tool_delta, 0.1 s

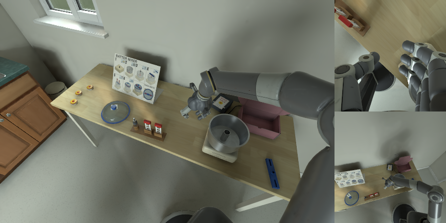R 137 639 500, -12 98 18, 94 5 34, 44, tips 0 -35 176, 30 33 178, 0 33 178, -30 32 178. Base. Head 48 51. Camera 909, 0 78 63, 100 0 0

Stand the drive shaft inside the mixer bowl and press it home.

R523456508505506482501t500500500i500500500m500500501r500500501 B500500500
